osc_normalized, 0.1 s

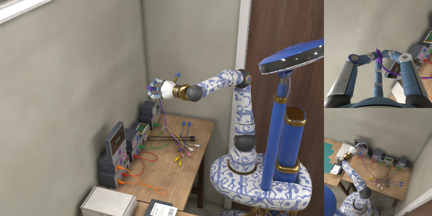R 529 68 1389, 89 -41 -19, -17 8 -98, 13, tips 0 -8 144, 15 10 145, -14 10 145. Base. Camera 140 1453 2189, 20 -82 -54, -98 -21 -4

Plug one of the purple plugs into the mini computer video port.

[0.015, 0.042, -0.010, 0.016, 0.029, -0.014, 1.00, 0.000, 0.000, 0.000, 0.000, 0.000, 0.000, 0.000, 0.000, 0.000, 0.000, 0.000, 0.000]
